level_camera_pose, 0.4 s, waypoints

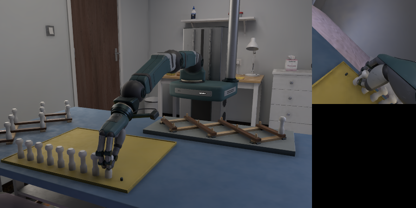R -125 304 645, -13 95 -30, -37 -32 -87, 4, tips 16 36 124, 24 58 125, 6 53 125. Base. Camera 1127, 0 22 98, 100 1 0
R469576411487595470463468413004t500500500i500500500m500500500 B500500500

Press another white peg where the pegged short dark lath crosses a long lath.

R469570411487595470464468413000t501511497i499494498m500496498
